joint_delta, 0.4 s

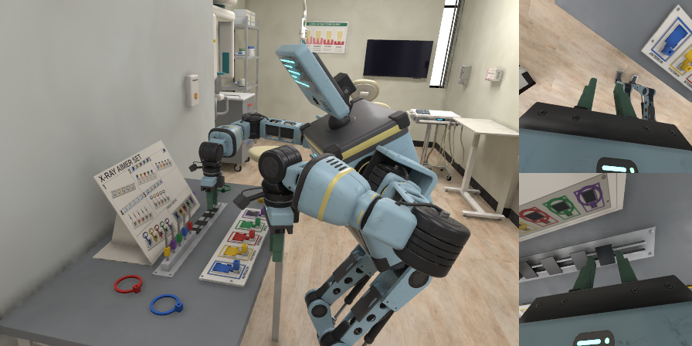R joints 123 37 -101 98 93 -82 81, 525 -179 40, 0 0 -100, -34 -94 0, 37. L joints 141 80 -93 124 -76 103 -134, 379 381 174, 1 0 -100, 0 -100 0, 32. Torso joints 391. Base. Camera 512 1057 605, -13 -93 -33, -99 12 3

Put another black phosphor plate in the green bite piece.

R498500501501497500502500 L501500501500501501500500 T499 B500500500
